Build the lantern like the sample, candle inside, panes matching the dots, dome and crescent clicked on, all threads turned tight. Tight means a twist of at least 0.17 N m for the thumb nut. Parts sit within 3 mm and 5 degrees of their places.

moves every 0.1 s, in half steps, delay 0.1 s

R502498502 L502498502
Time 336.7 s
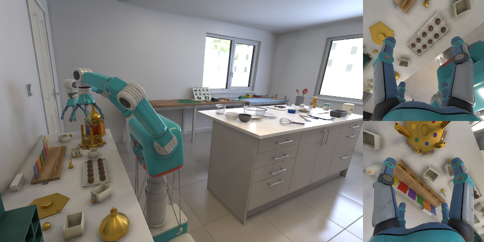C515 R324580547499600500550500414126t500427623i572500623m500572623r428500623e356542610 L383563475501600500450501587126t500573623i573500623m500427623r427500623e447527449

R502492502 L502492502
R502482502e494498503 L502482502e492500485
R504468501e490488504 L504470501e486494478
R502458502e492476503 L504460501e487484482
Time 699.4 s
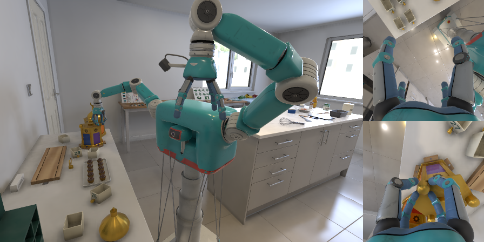C515 R350600576500600500400500500029t500479623i521500623m500521623r479500623e420528587 L512523365501600501429500570126t500573623i573500623m500427623r427500623e576502374

R500498500500510500500t500504500i494500499m500495500r505500500
R500498500500518500500t500504500i494500499
R500498502500534500500t500504500i499500500m500495500r505500500
R500498502500550502500t500501500i498500500m500499500r502500500
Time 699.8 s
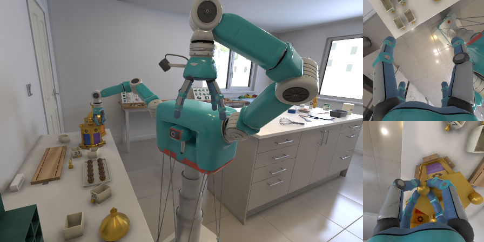C515 R350600576500600500401500516022t500482623i517500624m500518624r482500624e420528587 L512523365501600501429500570126t500573623i573500623m500427623r427500623e576502374

R500498502500574502500t500506497i489500495m500490495r510500495
R500498500500594500500t500512493i480500489m500482490r518500490
R500498500500602500500t500515491i476500485m500478486r523500486
R500498500500604502500i477500486m500479487r522500487
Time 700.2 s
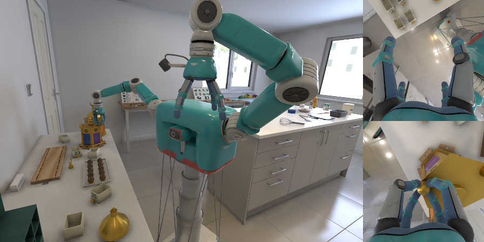C515 R350600576500600500431500572019t500484622i516500623m500516622r484500623e419527586 L512523365501600501429500570126t500573623i573500623m500427623r427500623e576502374

R500496502500606502500m500479488
R500496500500606500500t500514493i478500487e500504502
R500496500500604500500
R500496500502604502500
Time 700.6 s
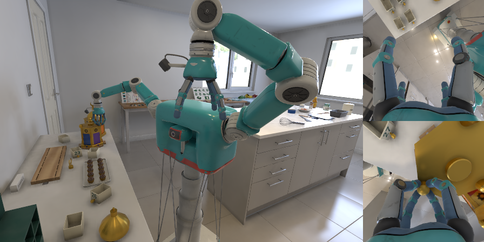C515 R350600576500600500504500600019t500484622i516500623m500516622r484500623e419527587 L512523365501600501429500570126t500573623i573500623m500427623r427500623e576502374

R500496500502604502500
R500496500500606502500
R500496500500606502500
R500496500500604502500
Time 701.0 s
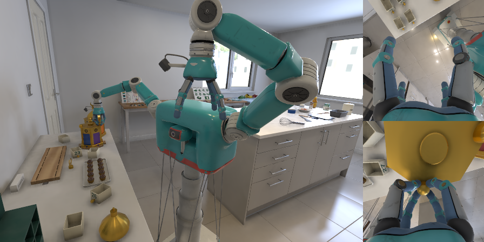C515 R350600576500600500574500567019t500484622i516500623m500516622r484500623e419526586 L512523365501600501429500570126t500573623i573500623m500427623r427500623e576502374

R500498500500604500500
R500496500500604500500
R500496500500606502500
R500496500500606502500e502502502
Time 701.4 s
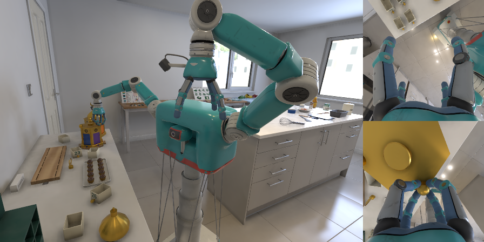C515 R350600576500600500600500495019t500484622i516500623m500516622r484500623e419525585 L512523365501600501429500570126t500573623i573500623m500427623r427500623e576502374

R500496500500604500500
R500498500502604500500
R500498500502606502500
R500496500500604502500
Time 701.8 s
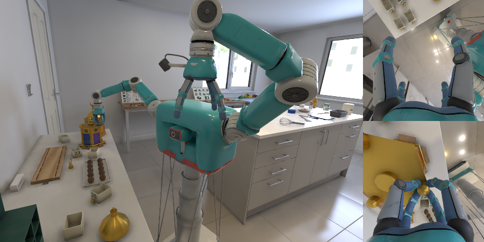C515 R350600576500600500566500425019t500484622i516500623m500516622r484500623e419525585 L512523365501600501429500570126t500573623i573500623m500427623r427500623e575502374

R500496500500604500500
R500498500500606500500
R500498500500606502500
R500496502500604502500
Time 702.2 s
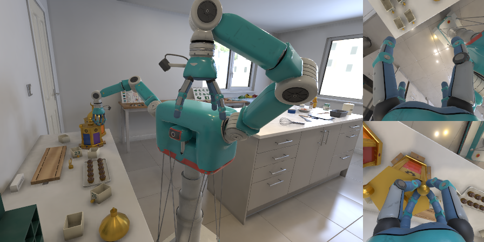C515 R350600576500600500492500400019t500484622i516500623m500516622r484500623e419524584 L512523365501600501429500570126t500573623i573500623m500427623r427500623e575502374

R500496502500604500500e498502502
R500498500500604500500
R500498500500604500500
R500496502500598500500
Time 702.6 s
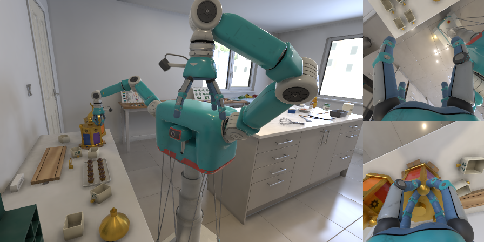C515 R350600576500600500424500435019t500484622i516500623m500516622r484500623e419524584 L512523365501600501429500570126t500573623i573500623m500427623r427500623e576502373

R500498502500562500500
hold
hold
hold
